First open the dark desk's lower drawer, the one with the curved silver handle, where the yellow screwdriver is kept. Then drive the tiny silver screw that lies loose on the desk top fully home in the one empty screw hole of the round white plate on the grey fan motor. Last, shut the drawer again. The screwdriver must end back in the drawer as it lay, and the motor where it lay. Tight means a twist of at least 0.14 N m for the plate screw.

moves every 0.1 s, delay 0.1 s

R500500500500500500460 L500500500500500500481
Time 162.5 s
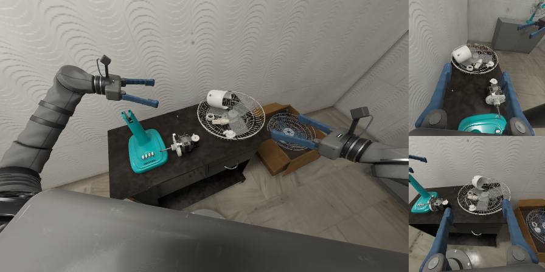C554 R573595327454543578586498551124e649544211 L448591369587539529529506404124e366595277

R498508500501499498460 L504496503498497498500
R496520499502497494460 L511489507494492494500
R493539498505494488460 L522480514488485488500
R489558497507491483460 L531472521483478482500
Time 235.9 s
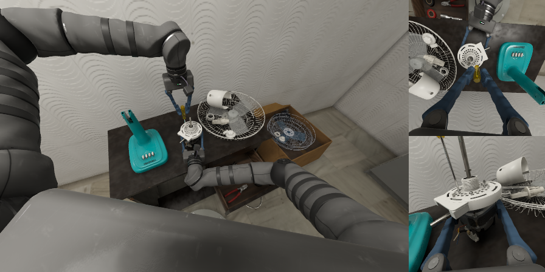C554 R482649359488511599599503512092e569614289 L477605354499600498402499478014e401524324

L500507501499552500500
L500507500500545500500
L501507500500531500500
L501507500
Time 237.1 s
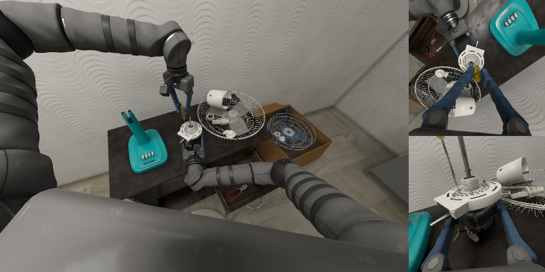C554 R482649359488511599599502512092e569614289 L477605354498600499412499548014e402522324

hold
hold
L500499500
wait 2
L501499501500488501500
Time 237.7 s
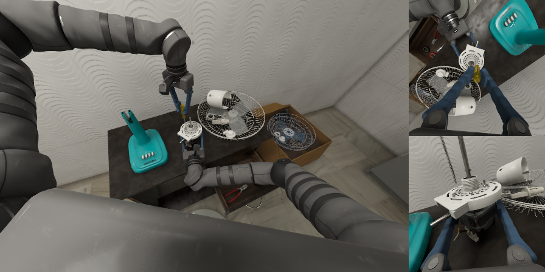C554 R482649359488511599599502512092e569614289 L477604354498600499412499548014e402522323

L501499501500475501500
L501499500501456501500e501500500
L499500500501441500500e498502500
L499500499502431500500
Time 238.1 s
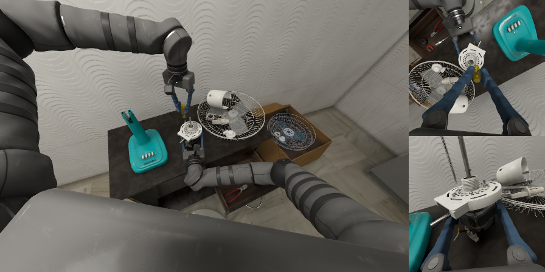C554 R482649359488511599599502512092e569614289 L477603354498600498404498528014e403522324

L499500501501427500500
L501500501501426501500
L501500501501425501500
L501500500502425501500
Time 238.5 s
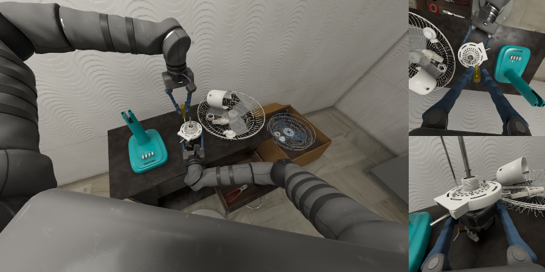C554 R482649359488511599599502512092e569614289 L477603355498600499412498452014e402523324

L500500500502426501500
L500500499502434500500
L499500500501446500500
L500500500501464500500
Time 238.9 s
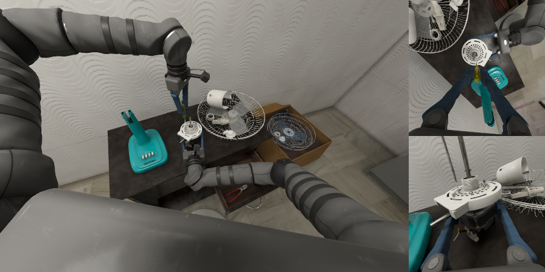C554 R482649359488511599599502512092e569614289 L477603355498600499474499403014e401526324

L500500501500481500500
L500500501
hold
hold
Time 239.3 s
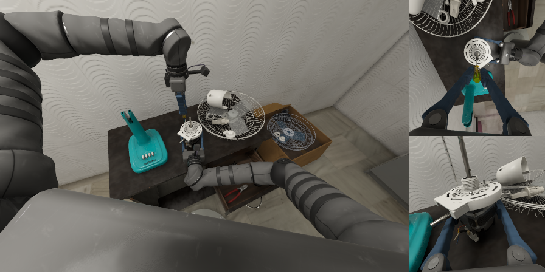C554 R482649359488511599599502512092e569614289 L477603355499600499505499400014e401527325

hold
L499500500500482500500
L500501499501464501500
L500501500501450501500
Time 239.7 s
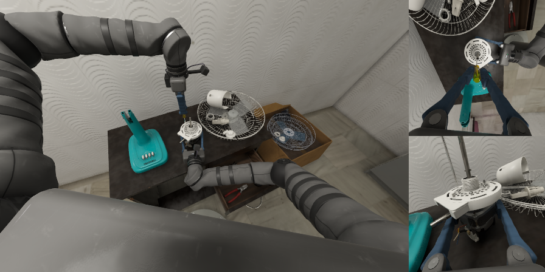C554 R482649359488511599599502512092e569614289 L477603355499600499514499401014e401527325

L500501500501445501500
L499502500501444500500
L499502500501443500500
L499501500501443500500
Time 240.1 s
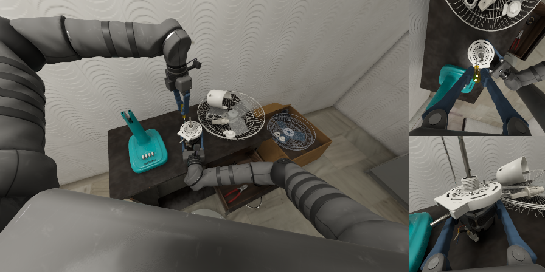C554 R482649359488511599599502512092e569614289 L477604355498600499567501426014e400529325

L501502499501446501500
L501504499501461501500
L500506500500478501500
L499508500500491500500
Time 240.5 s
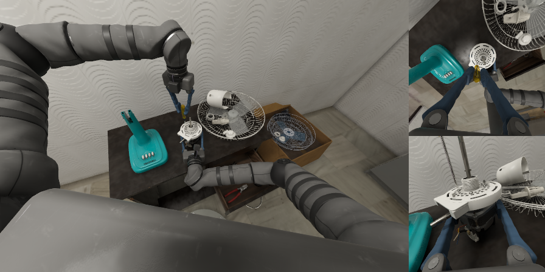C554 R482649359488511599599502512092e569614289 L477605354498600499596502471014e400532325

L499508501
L499508500
hold
hold
L500509500500507500500
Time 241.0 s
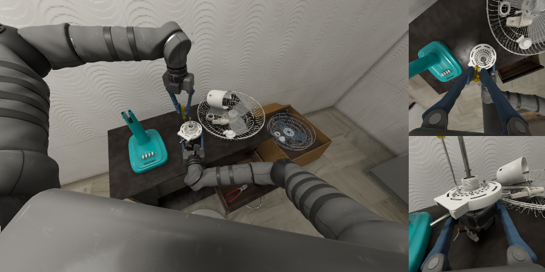C554 R482649359488511599599502512092e569614289 L477605355498600499597502476014e400533326

L500509500500514500500
L500510500500520500500
L500510500499522500500
L500510500499522500500
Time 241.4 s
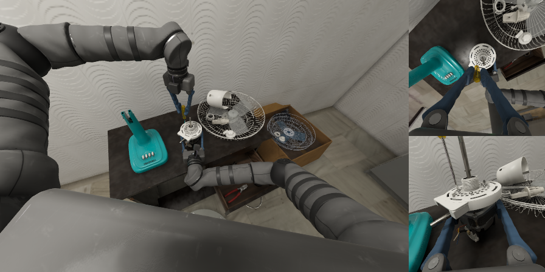C554 R482649359488511599599502512092e568614289 L477605355498600500593502463014e400533326

L499510499499522500500
L499510499499523500500
L499510499499523500500
L499510499499523500500
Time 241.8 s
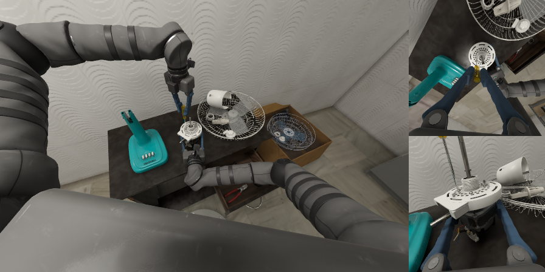C554 R482649359488511599599502512092e568614289 L477605355498600500581501442014e401532326

L499510499499523500500
L498510499499523500500
L498510500499523500500
L498510500499523500500
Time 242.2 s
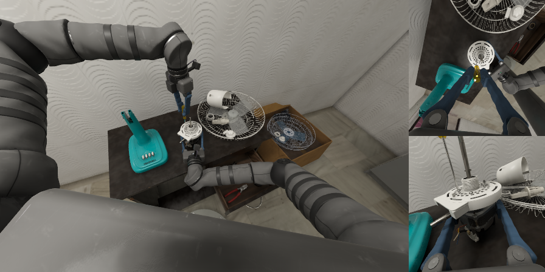C554 R482649359488511599599502512092e569614289 L477605355498600500565501424014e401531326

L498510500499523500500
L498510500499523500500
L498510500499523500500
L500510500499523501500
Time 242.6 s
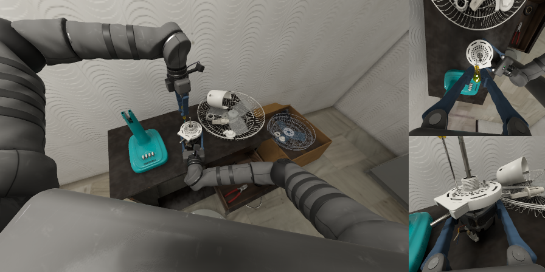C554 R482649359488511599599502512092e568614289 L477605355499600500544500410014e400530325

L500510500499523501500
L500510501499523501500
L498510501499523500500
L498510501499523500500
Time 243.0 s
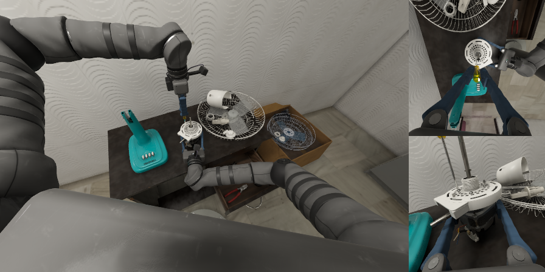C554 R482649359488511599599503512092e569614289 L477605354499600500521500402014e401529325

L499510501499523500500
L500510501499523501500
L500510501499523501500
L499510502499523500500
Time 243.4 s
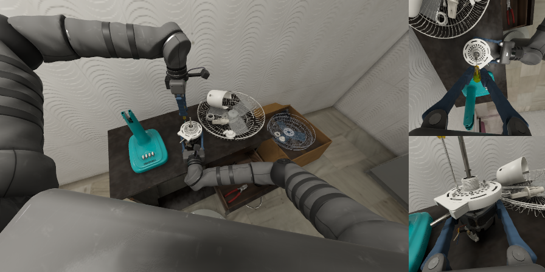C554 R482649359488511599599503512092e569614289 L477605354499600499497499400014e401528325

L499510502499523500500
L499510502499523500500
L499510501500523500500
L500510501500523500500
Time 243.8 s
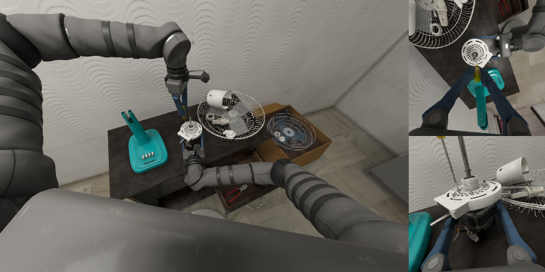C554 R482649359488511599599503512092e569614289 L477605354499600499473499404014e401527325

L500510501500522500500
L501510502499516501500
hold
hold
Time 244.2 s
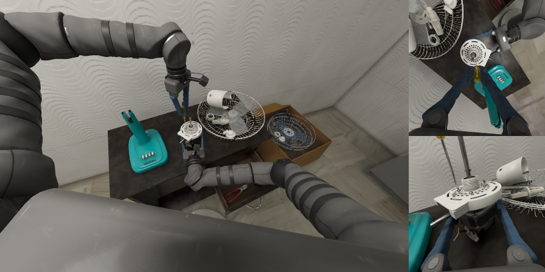C554 R482649359488511599599503512092e569614289 L477605354499600499454499411014e401527325

L500510501500502500500
hold
hold
hold
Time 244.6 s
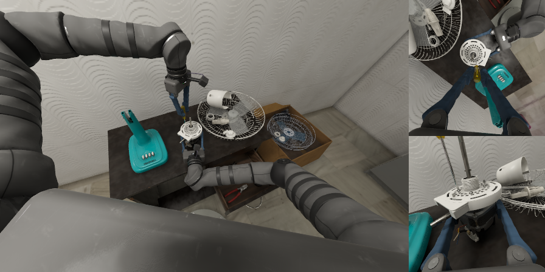C554 R482649359488511599599503512092e569614289 L477605354499600499452499412014e401526325

L500510501500508500500
L500510501500514500500
L501510501500519500500
L501510502499520500500
L501510502499521500500
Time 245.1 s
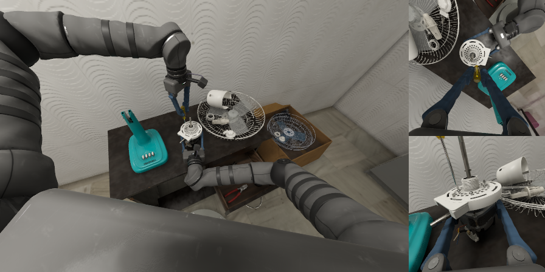C554 R482649359488511599599503512092e569614289 L477605354499600499443499418014e401526325

L501510501500521500500
L501510501500522500500
L501510501500522500500
L501510502499522500500
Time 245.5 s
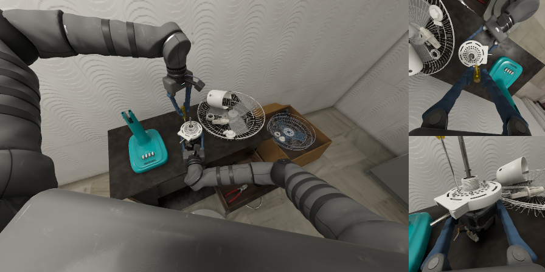C554 R482649359488511599599503512092e569614289 L477605354499600499427498432014e401525325

L501510502499522500500
L501510501500521500500
L501510501500521500500
L501510500500522500500
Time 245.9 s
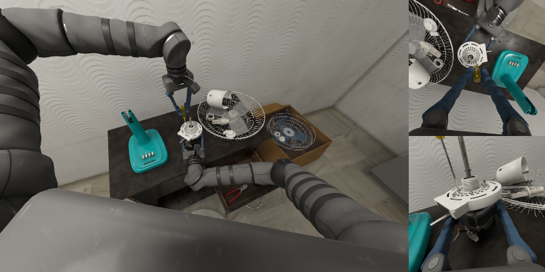C554 R482649359488511599599503512092e569614289 L476605355499600499413498450014e401525324

L500509500499522500500
L499509500499521500500
L499509500499521500500
L499509500499521500500
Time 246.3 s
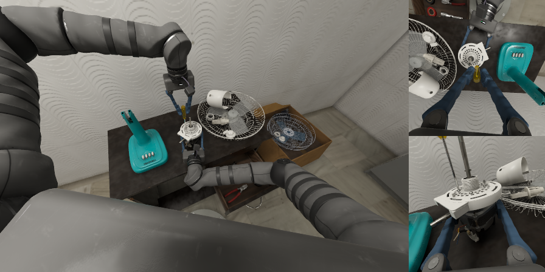C554 R482649359488511599599502512092e568614289 L477605355499600499404498472014e402524324

L499509500499521500500
L499509500499521500500
L499509500499521500500
L499509499500522500500
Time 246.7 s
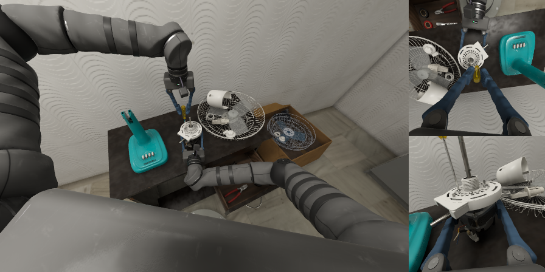C554 R482649359488511599599502512092e568614289 L477605355498600499400498494014e403523324

L499509499500522500500
L499509499500521500500
L499509500499521500500
L498509500499521499500
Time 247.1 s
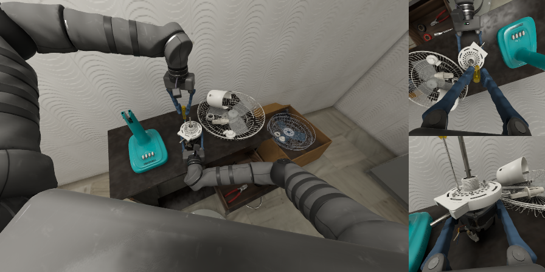C554 R482649359488511599599502512092e568614289 L477605355498600499401498517014e403523324

L498509501499521499500
L498509501499521499500
L499509501499520500500
L498509499500515500500
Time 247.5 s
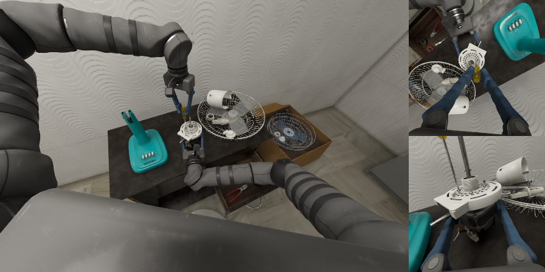C554 R482649359488511599599502512092e568614289 L477605355498600499408499538014e403522324

L498509499
L498509499500504500500
hold
hold
